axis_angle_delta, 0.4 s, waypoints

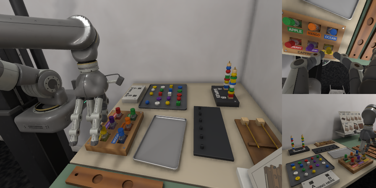R 361 -123 98, 1 -7 -100, 7 -99 7, 26, tips 0 -26 176, 30 125 156, 0 24 178, -30 125 157. Base. Camera 606 -521 391, -20 88 -43, 98 17 -11

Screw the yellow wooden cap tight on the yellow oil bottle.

position: 0.2 -0.2 0.8; rotation: 0.01 0.01 1.00 32.8; gripper: 2.6; thumb: 0.0 0.0 0.0; index: 0.0 0.0 0.0; middle: 0.0 -0.1 -0.1; ring: 0.0 0.0 0.0
base: 0.0 0.0 0.0
